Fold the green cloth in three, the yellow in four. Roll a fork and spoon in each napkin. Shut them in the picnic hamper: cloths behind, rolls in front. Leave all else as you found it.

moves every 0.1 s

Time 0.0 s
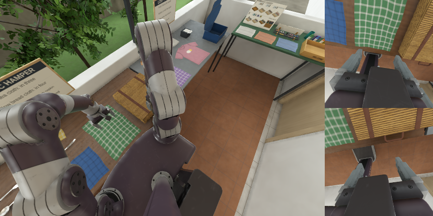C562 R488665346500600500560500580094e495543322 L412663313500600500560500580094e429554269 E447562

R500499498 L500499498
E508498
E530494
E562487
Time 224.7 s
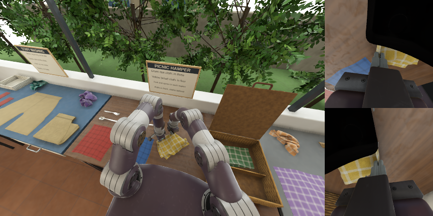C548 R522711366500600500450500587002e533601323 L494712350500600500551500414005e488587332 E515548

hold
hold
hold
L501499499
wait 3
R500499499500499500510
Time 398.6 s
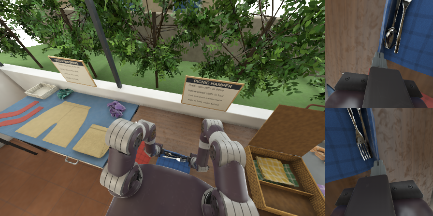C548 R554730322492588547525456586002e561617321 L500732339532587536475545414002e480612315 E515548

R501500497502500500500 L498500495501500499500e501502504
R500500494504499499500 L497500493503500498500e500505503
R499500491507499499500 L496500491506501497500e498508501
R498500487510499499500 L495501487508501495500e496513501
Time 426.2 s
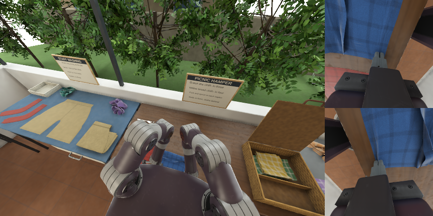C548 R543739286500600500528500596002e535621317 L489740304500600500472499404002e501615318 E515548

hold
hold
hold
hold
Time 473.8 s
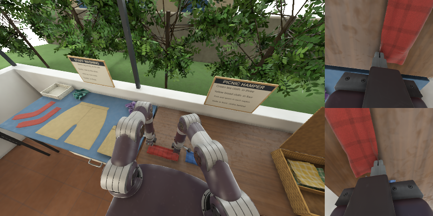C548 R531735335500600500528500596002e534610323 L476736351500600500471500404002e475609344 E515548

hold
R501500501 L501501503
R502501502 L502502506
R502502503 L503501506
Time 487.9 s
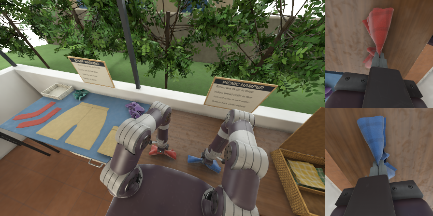C548 R578720312500600500528500596006e580594316 L499721331500600500471500404003e497594327 E515548

R499499499
hold
hold
hold
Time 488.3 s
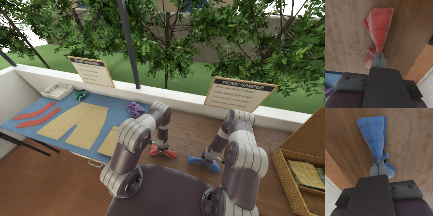C548 R578720311500600500528500596006e580594316 L499721331500600500471500404003e497594327 E515548

hold
hold
hold
hold
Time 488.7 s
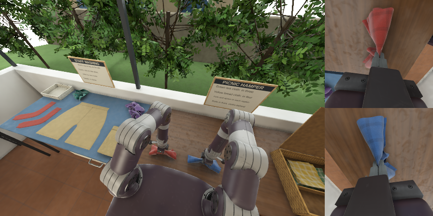C548 R578720311500600500528500596006e580594316 L499721331500600500471500404003e497594327 E515548

hold
hold
hold
hold
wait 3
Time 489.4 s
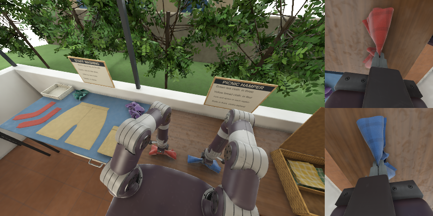C548 R578720311500600500528500596006e580594316 L499721331500600500471500404003e497594327 E515548

hold
hold
hold
hold
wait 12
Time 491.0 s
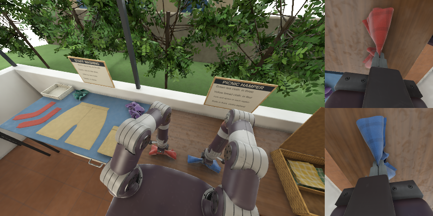C548 R578720311500600500528500596006e580594316 L499721331500600500471500404003e497594327 E515548

hold
hold
hold
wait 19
R499502499 L499503499
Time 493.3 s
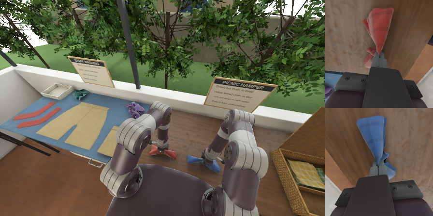C548 R578720312500600500528500596006e580594316 L499721331500600500471500404003e497594327 E515548

R499507499 L499508499
R500514500 L500514500
R500518500 L500518500
R500520500 L500520500
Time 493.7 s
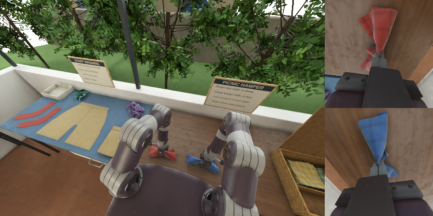C548 R578727312500600500528500596006e581600317 L500728331500600499471499404003e498599328 E515548

R499520500 L499520500
R499516500 L499516501
R500511500 L500512501
R500506500 L500507500
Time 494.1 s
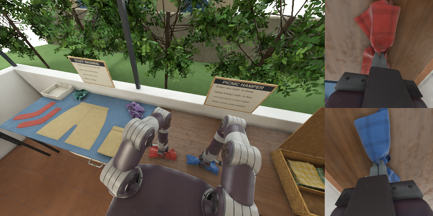C548 R579733312500600500528500596006e581607318 L500735332500600499471499404003e498607329 E515548

R500503500 L500503500
hold
hold
hold
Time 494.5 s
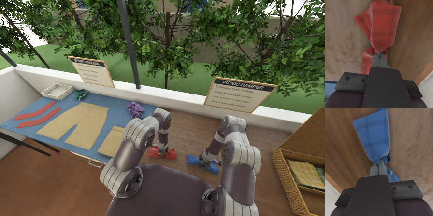C548 R579733313500600501528499596006e581607318 L500735332500600500471500404003e498608330 E515548

hold
hold
hold
hold
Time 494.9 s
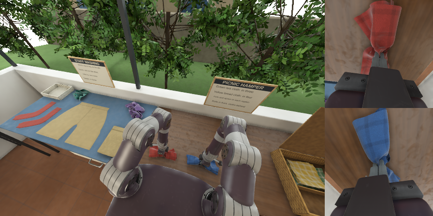C548 R579733313500600501528499596006e581607318 L500735332500600500471500404003e498608330 E515548

hold
hold
hold
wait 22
R499501497499500499508 L499500499501500500504
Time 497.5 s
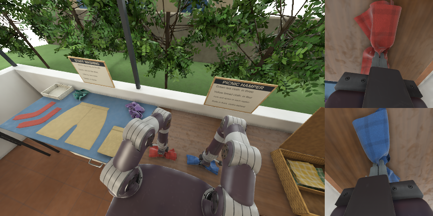C548 R579733313500600501528499596006e581607318 L500735332500600500471500404003e498608329 E515548

R499501497499500500510 L499500499501500500513
R499499498 L499498499
R499495499500500500535 L500497499500500500536
R499493499 L500494499
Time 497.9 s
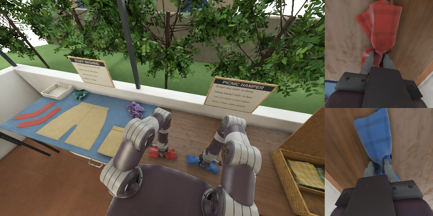C548 R579733312499600500528500596046e581606318 L500735332500600500471500404046e498607329 E515548

R499490499500500499523 L499491499500500500523
R499485499 L499484499
R499480499500500500507 L499479499500500500507
R500481499 L500479499
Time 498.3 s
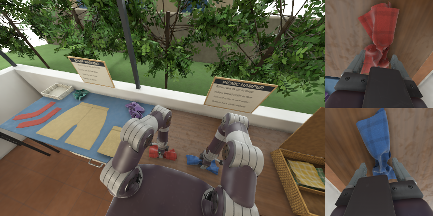C548 R579727312500600500529500596076e580601317 L500729332500600500471500404076e498601328 E515548

R500485499 L500484499
R500491500 L499491500
R499497500 L499497500
hold
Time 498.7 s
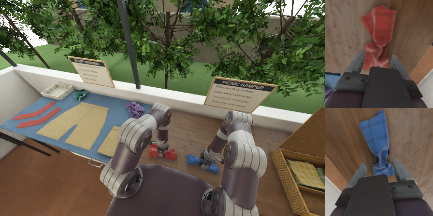C548 R579723312500600500529500596076e580597317 L500724332500600500471500404076e497597328 E515548

hold
R494499502500499500500 L497499500
R487499505500497500493 L495499502500500500494
R477499509500495500500 L491499504
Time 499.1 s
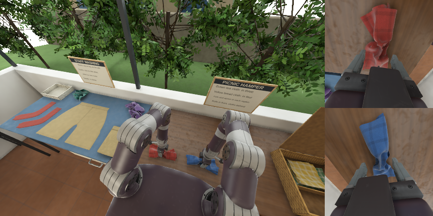C548 R576723313500600500527500596069e577597318 L499724333500600500471500404071e496597328 E515548

R468499513500493500492 L488500506500500500491
R460499517500490500500 L485500509
R454499519500488500490 L483500511500500500492
R452499520500487501500 L483499511
